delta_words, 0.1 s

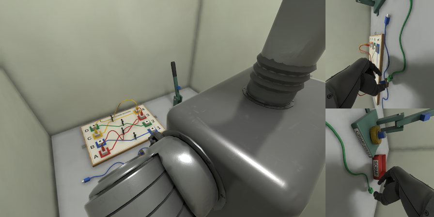R 310 627 703, 64 73 23, -34 0 94, 12, tips 15 28 124, 15 66 125, 6 44 74, -10 40 66, -21 39 60. L -46 630 457, -67 73 -12, 18 0 -98, 12, tips 15 -28 125, 15 -66 126, 7 -44 74, -10 -40 67, -22 -39 60. Base. Camera 674, 1 63 78, 100 -1 0

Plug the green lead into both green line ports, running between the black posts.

R right 8 down 3 away 2 tipaway 0 open 1t500500501i500500501m500500500r500500500l500500500 L left 1 down 3 tipaway 0 open 1t500500500i500500500m500500500r500500500l500500500 B500500500
